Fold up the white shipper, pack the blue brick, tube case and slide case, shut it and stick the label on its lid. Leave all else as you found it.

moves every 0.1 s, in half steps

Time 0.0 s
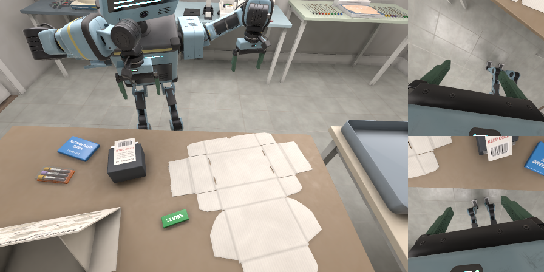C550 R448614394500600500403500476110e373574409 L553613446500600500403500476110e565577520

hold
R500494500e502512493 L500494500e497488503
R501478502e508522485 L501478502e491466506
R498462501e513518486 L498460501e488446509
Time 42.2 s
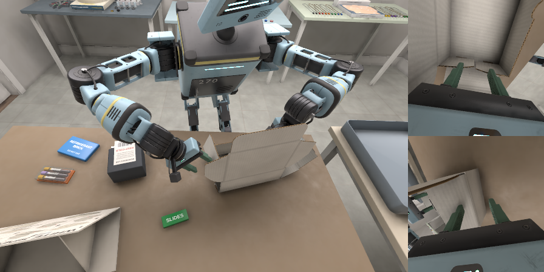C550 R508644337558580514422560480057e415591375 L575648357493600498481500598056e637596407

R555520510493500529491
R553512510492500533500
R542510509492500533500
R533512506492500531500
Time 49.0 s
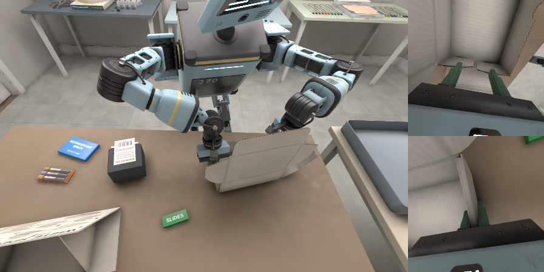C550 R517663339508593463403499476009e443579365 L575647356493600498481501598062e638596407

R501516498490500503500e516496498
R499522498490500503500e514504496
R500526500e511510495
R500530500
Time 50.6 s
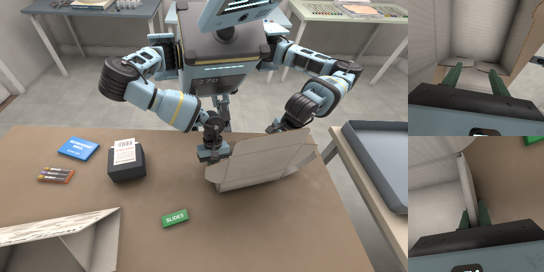C550 R517664338507592461403497475013e445578365 L575647356493600498481501598062e637596407

R502516499504502499500
R502498499512502497500
R503494495505502496500
R503496495
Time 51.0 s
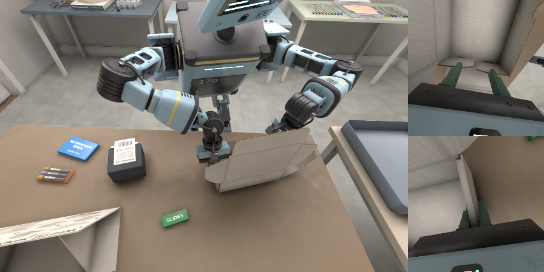C550 R517664339508594467403500476013e443579366 L575648356493600498481501598062e638596407

R503500497498500501500
R501500498
hold
hold
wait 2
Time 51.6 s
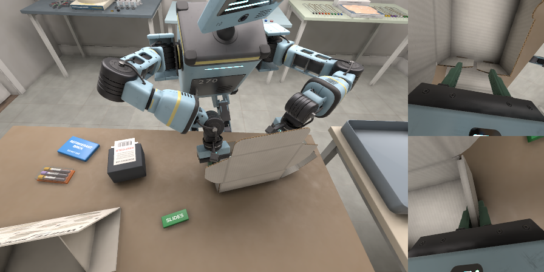C550 R517663339508594467403500476013e443579365 L575648356493600498481501598062e638596407

R501502496
hold
hold
hold
R500504500500500500494 L504490499502498499500e501486502
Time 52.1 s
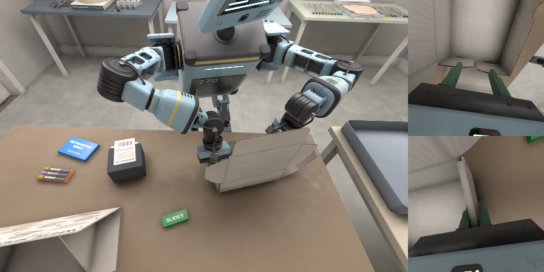C550 R517663338508594467403500476013e443579365 L575648356493600498481501598062e638596407

L506458498501494498489
L509422502501478496500
L513406511503462495480
L525418516505446496500
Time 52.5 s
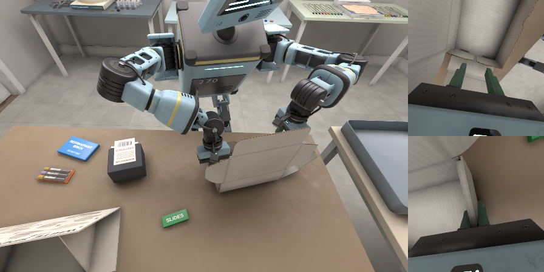C550 R517664338508594467403500476009e443579365 L577636357495600498470500595044e637588408

R502502499500500500497 L536444517509436502492e517464524
L544468515509432512500
L549486513508434521492
L553496512509436526500
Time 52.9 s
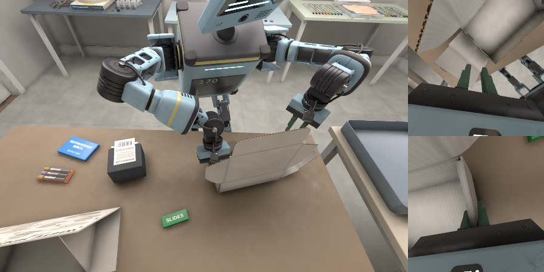C550 R517664338508594467403500476009e443579365 L586625361488599500426491566023e644584416

L555498512508436531493
L555498510508436531500
L556502508508436531493e549520572
L555520504509440533500
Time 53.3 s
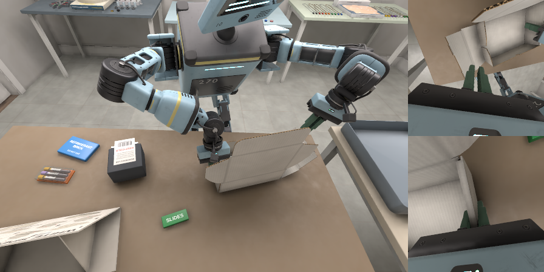C550 R517664338508594467403500476009e443579365 L598624363466594495408468523007e656590430

L554544500509444535500
L550570495511454534500
L537582490511466532493
L504576484507476527500
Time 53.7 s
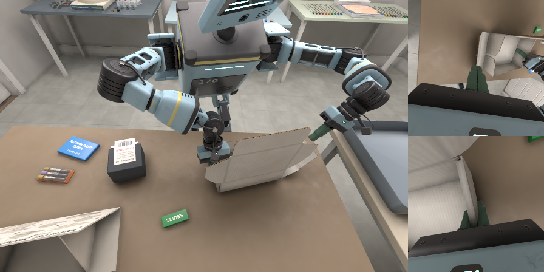C550 R517664338508594467403500476009e443579365 L608635362448585488416447491000e662599441

L470556481505484517500
L447520481502492508500e492504477
L441488483501498502521e487490468
L444478486e488488472
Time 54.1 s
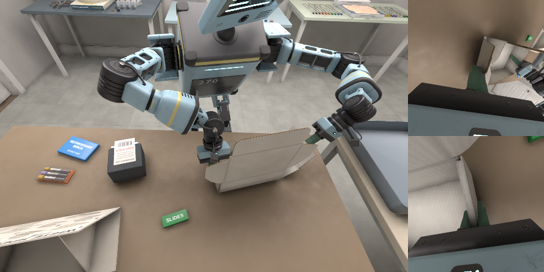C550 R517664338508594467403500476009e443579365 L599643358440579485424438481005e660602438

L447488490500502500537
L458498491
L462506490500500500527
L462518490501500496500
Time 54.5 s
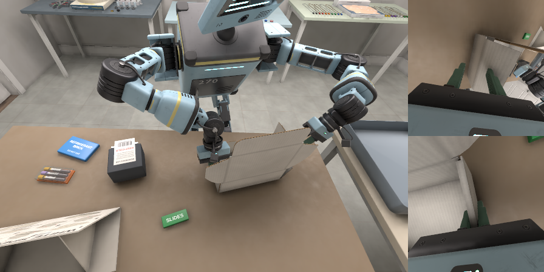C550 R517664338508594467403500476009e443579365 L591642356440579485423438481049e658601432

L458524489501500489500
L453520488505500480496
L451512488507500473488
L456506489508500469500e455462440
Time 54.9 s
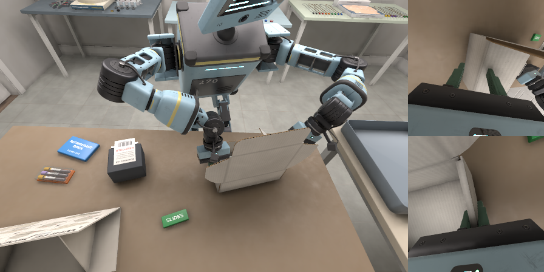C550 R517664338508594467403500476009e443579365 L580645353451586488416450479048e652599422

R500502500 L460506490508500469500
L467512492506500469500
L478522496506500469500
L489524497504500470500
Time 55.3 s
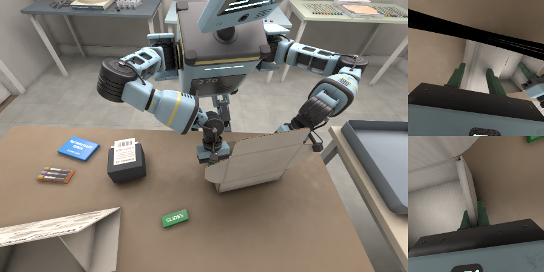C550 R517664338508594467403500476009e443579365 L573648352472596492407471477049e642592412

L495524497502500468497
L499526498497498468500
L504530499492498469496
L506536500485498475500e482488488
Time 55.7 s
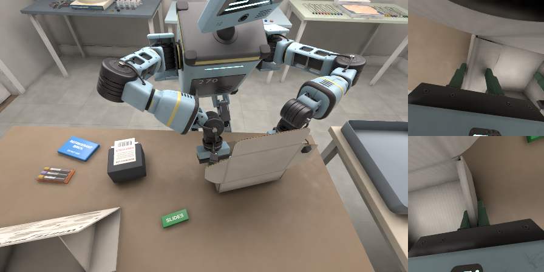C550 R517664338508594467403500476009e443579365 L573653351495599490403493476044e634589406

L507542502480498479500
L505544503477500485500
L504540501479500491484
L511526501
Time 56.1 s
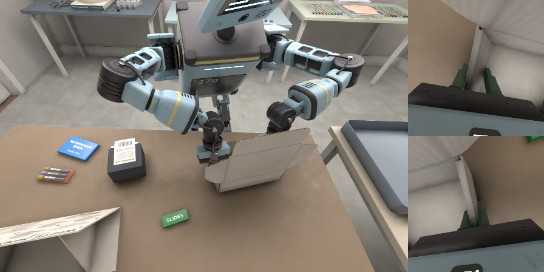C550 R517664338508594467403500476009e443579365 L574661352507596474403500476031e634590405

L516512504496500501484
L522510504
L524510506503500497490
L518512503503500495490
